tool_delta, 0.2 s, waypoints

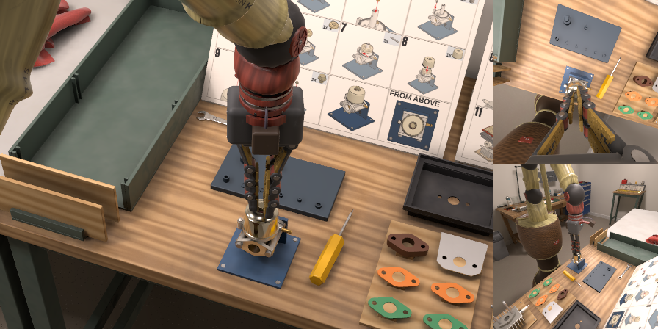R 35 823 743, 0 100 0, 100 0 1, 6. Base. Camera 947, 1 71 70, 100 -2 0

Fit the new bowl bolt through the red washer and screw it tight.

R500500500500500500510 B500500500
